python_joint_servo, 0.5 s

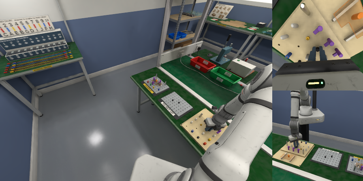R joints 25 46 113 0 21 -40, 495 -205 785, 0 0 -100, 25 -97 -1, 12. Torso joints 518. Base. Camera 0 175 1551, 66 22 -72, 31 -95 0
arm.servo_j([0.442, 0.801, 1.971, 0.007, 0.375, -0.697])
arm.gripper.move(0.012)
torso.move(0.518)
base.move(0.000, 0.000, 0.000)

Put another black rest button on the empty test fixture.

arm.servo_j([0.369, 0.742, 1.939, -0.006, 0.473, -0.620])
arm.gripper.move(0.000)
